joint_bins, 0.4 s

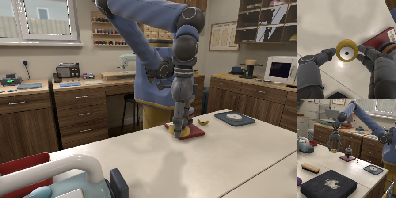R joints -11 129 -1 102 -67 34 -7, 602 -686 976, -1 0 -100, -49 87 1, 62, tips 0 -43 176, 15 41 178, -15 42 178. Torso joints 495. Base. Camera 920 -1145 1242, -69 67 -29, 69 72 1

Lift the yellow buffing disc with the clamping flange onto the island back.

112 119 127 123 139 115 127 79 128 128 128 128 128 128 128 128 128 128 128 128 128
